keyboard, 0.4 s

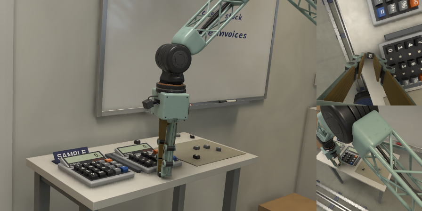R 52 415 1180, 1 100 0, -32 0 95, 28. Base. Camera 1248, 1 19 98, 100 -8 0

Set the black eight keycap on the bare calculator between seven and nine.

> x28
